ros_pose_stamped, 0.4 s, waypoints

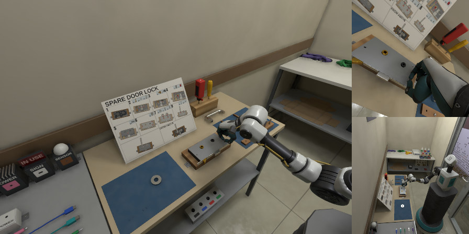R 487 -351 853, -2 3 -100, 96 -27 -3, 0, tips 17 36 106, 19 54 108, 6 45 64, -10 42 57, -22 41 52. Base. Camera 288 238 1452, 51 -60 -61, -77 -63 -3
pose: {position: {x: 0.4866, y: -0.3512, z: 0.8534}, orientation: {x: -0.796, y: -0.605, z: 0.000, w: 0.017}}
gripper: {position: 0.0000}
thumb: {thumb_x: 0.0175, thumb_y: 0.0355, thumb_z: 0.1063}
index: {index_x: 0.0188, index_y: 0.0543, index_z: 0.1081}
middle: {middle_x: 0.0065, middle_y: 0.0447, middle_z: 0.0644}
ring: {ring_x: -0.0105, ring_y: 0.0419, ring_z: 0.0572}
little: {little_x: -0.0218, little_y: 0.0410, little_z: 0.0522}
base: {forward: 0.0000, left: 0.0000, turn_left: 0.000}

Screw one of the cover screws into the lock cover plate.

pose: {position: {x: 0.4845, y: -0.3510, z: 0.8515}, orientation: {x: -0.796, y: -0.605, z: 0.000, w: 0.017}}
thumb: {thumb_x: 0.0182, thumb_y: 0.0389, thumb_z: 0.1049}
index: {index_x: 0.0194, index_y: 0.0494, index_z: 0.1052}
middle: {middle_x: 0.0065, middle_y: 0.0448, middle_z: 0.0644}
ring: {ring_x: -0.0107, ring_y: 0.0421, ring_z: 0.0569}
little: {little_x: -0.0211, little_y: 0.0402, little_z: 0.0528}
base: {forward: 0.0000, left: -0.0002, turn_left: 0.000}
